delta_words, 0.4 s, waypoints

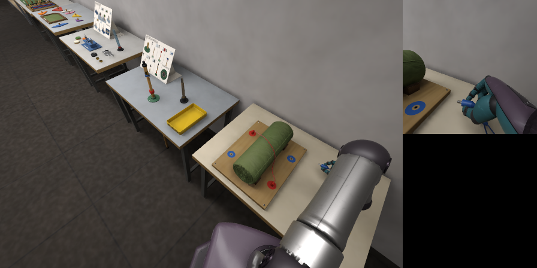R 643 802 413, -13 81 58, 61 -39 69, 4, tips 16 33 124, 16 59 125, 6 45 64, -10 41 57, -21 40 52. Base. Camera 895, 0 79 62, 100 0 0

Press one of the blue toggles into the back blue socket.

R left 30 up 20 away 20 ccw 23 tipright 24 close 4t501507498i501493498m500501499r500502498l500500500 B500499500
